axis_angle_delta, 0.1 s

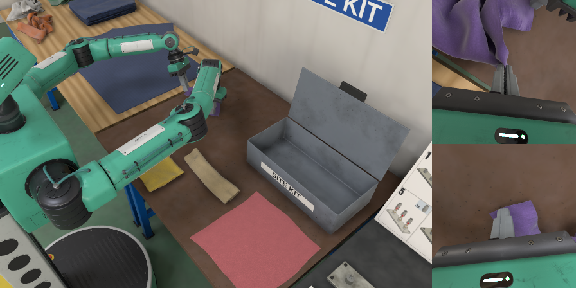R 748 29 22, 0 0 -100, -41 91 0, 0. L 726 183 61, -1 -41 -91, -85 -48 22, 3. Base. Camera 48 -903 1012, 43 56 -71, 78 -62 -2

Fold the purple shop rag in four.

right position: 0.4 -0.8 -0.6
left position: 0.0 0.0 -0.1; gripper: 0.6
base: 0.0 0.0 0.0
